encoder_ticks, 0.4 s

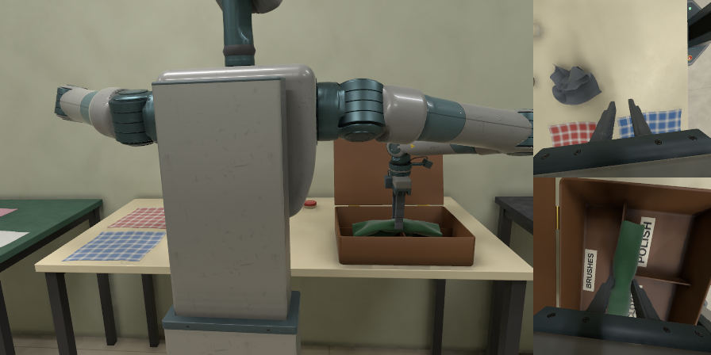R joints 64 69 -80 117 -109 77 -41, 508 -404 78, 10 0 -100, -100 0 -10, 41. L joints 98 53 -110 110 -91 75 -33, 564 309 153, 0 0 -100, -100 -1 0, 30. Torso joints 757. Base. Camera -786 -164 535, 96 14 -23, 13 -99 -4
2775,2837,1134,3381,804,2927,1580,41,3159,2650,796,3302,1014,2902,1674,30,757,0,0,2048

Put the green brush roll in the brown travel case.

2783,2792,1141,3304,811,2929,1544,38,3159,2650,796,3302,1014,2902,1674,30,757,0,0,2048
